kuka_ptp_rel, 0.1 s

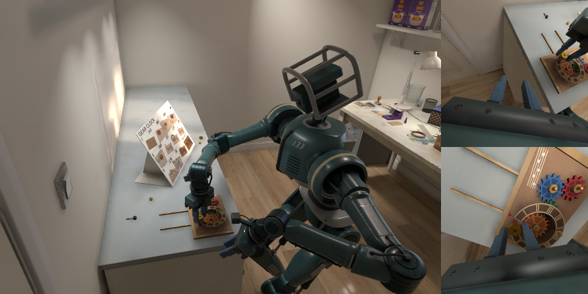R joints 74 2 -74 75 -110 101 120, 476 44 52, 0 -2 -100, -78 -62 1, 32. L joints 17 84 -20 133 -108 51 18, 428 269 115, 58 -34 -74, -51 -86 0, 32. Torso joints 319. Base. Camera 596 892 836, -19 -85 -49, -98 21 2

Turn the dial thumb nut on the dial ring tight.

R: PTP_REL {A1 0.59, A2 0.43, A3 -0.95, A4 0.48, A5 0.94, A6 -0.89, A7 -11.15}
R: GRIP(37.8)
L: PTP_REL {A1 0.04, A2 -0.07, A3 0.00, A4 0.01, A5 -0.04, A6 0.09, A7 0.02}
